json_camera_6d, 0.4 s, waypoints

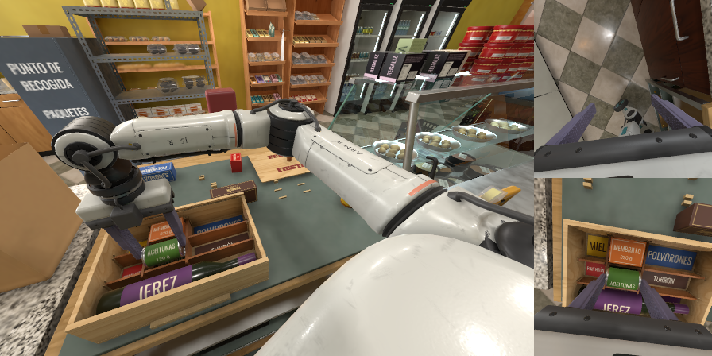R -244 155 409, 0 78 62, 94 -21 27, 80. L -452 469 21, 0 79 62, -18 -61 77, 128. Base. Head -40 38. Camera 475, 0 -79 -62
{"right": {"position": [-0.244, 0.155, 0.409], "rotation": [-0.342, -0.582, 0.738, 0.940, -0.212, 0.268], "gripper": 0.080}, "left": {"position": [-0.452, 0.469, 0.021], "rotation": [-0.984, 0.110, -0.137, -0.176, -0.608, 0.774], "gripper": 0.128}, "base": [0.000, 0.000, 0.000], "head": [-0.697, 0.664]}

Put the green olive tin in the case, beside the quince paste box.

{"right": {"position": [-0.244, 0.174, 0.423], "rotation": [-0.342, -0.583, 0.737, 0.940, -0.212, 0.269], "gripper": 0.090}, "left": {"position": [-0.452, 0.469, 0.021], "rotation": [-0.984, 0.110, -0.137, -0.176, -0.608, 0.774], "gripper": 0.128}, "base": [0.000, 0.000, 0.000], "head": [-0.697, 0.664]}
